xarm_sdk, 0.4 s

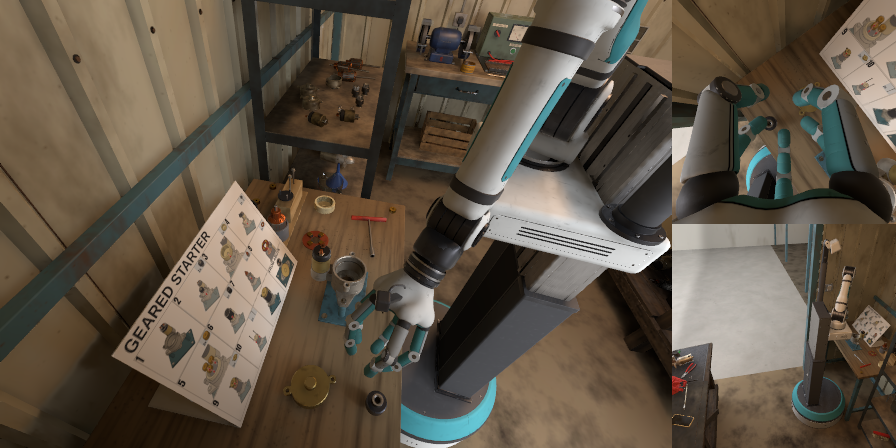R 291 430 1002, 29 54 -79, 17 -84 -51, 52, tips 0 -41 147, 29 -10 147, 18 25 147, -18 25 147, -29 -10 147. Camera 325 665 1498, 14 -70 -70, -96 -27 8
arm.set_servo_cartesian([290.6, 429.7, 1001.7, -147.5, -19.6, -0.5])
arm.set_gripper_position(281)
arm.move_thumb(0.0, -40.7, 146.9)
arm.move_index(29.4, -9.5, 147.0)
arm.move_middle(18.2, 25.0, 147.0)
arm.move_ring(-18.0, 25.0, 147.1)
arm.move_little(-29.4, -9.7, 147.0)

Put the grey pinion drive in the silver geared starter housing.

arm.set_servo_cartesian([290.9, 429.7, 1001.9, -147.4, -19.5, -0.5])
arm.set_gripper_position(154)
arm.move_thumb(0.0, -27.8, 144.4)
arm.move_index(14.5, -4.7, 142.6)
arm.move_middle(9.5, 13.9, 142.6)
arm.move_ring(-9.3, 13.9, 142.6)
arm.move_little(-14.4, -4.7, 142.6)
